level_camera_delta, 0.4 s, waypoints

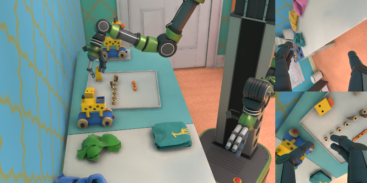R -238 836 1423, 0 100 0, 56 1 83, 43, tips 0 -31 145, 12 30 147, -12 30 147. L 328 851 854, -45 66 -59, 40 75 53, 126, tips 0 75 145, 12 -74 147, -12 -74 147. Base. Camera 1029, -2 56 83, 100 4 0

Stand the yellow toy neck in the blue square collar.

R483506612501555500499t500501500i500500500m500500500 L500500500 B500500500
